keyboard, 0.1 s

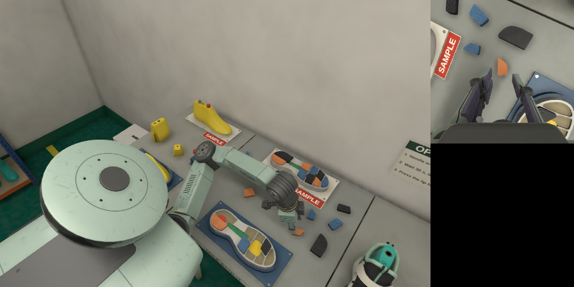R 249 836 467, 32 95 6, -25 15 -96, 39. Base. Camera 916, -2 69 73, 100 3 0

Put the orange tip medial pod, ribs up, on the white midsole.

> d2 f2 j1
